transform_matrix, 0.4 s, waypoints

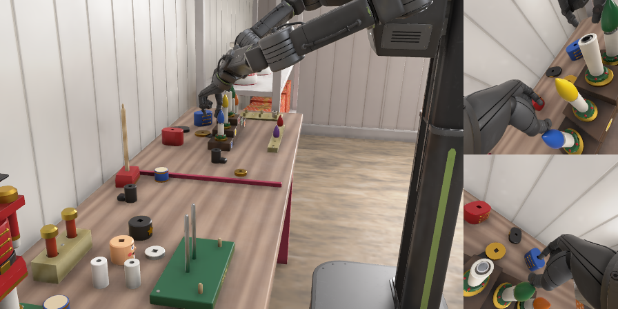R 601 -275 152, -1 1 -100, 99 -17 -1, 18, tips 14 20 104, 13 65 106, 6 37 62, -8 34 55, -18 33 50. L 598 -86 111, -1 0 -100, -94 34 1, 17, tips 12 -21 104, 13 -64 105, 5 -37 62, -8 -34 55, -18 -32 50. Base. Camera 249 1355 507, 18 -92 -34, -98 -19 1
right matrix: 0.170 0.985 -0.009 0.601 0.986 -0.170 0.007 -0.275 0.005 -0.010 -1.000 0.152; gripper: 0.018; thumb: 0.014 0.020 0.104; index: 0.013 0.065 0.106; middle: 0.006 0.037 0.062; ring: -0.008 0.034 0.055; little: -0.018 0.033 0.050
left matrix: -0.341 -0.940 -0.005 0.598 -0.940 0.341 0.001 -0.086 0.001 0.005 -1.000 0.111; gripper: 0.017; thumb: 0.012 -0.021 0.104; index: 0.013 -0.064 0.105; middle: 0.005 -0.037 0.062; ring: -0.008 -0.034 0.055; little: -0.018 -0.032 0.050
base: 0.000 0.000 0.000

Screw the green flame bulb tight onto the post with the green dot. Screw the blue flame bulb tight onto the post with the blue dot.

right matrix: 0.169 0.986 -0.008 0.582 0.986 -0.169 0.007 -0.277 0.005 -0.009 -1.000 0.152; gripper: 0.026; thumb: 0.011 0.012 0.105; index: 0.013 0.066 0.105; ring: -0.008 0.033 0.055; little: -0.017 0.033 0.050
left matrix: -0.341 -0.940 -0.003 0.577 -0.940 0.341 0.001 -0.086 0.000 0.004 -1.000 0.111; gripper: 0.025; thumb: 0.015 -0.012 0.104; index: 0.012 -0.064 0.105; middle: 0.006 -0.036 0.062
base: 0.000 0.000 -0.001
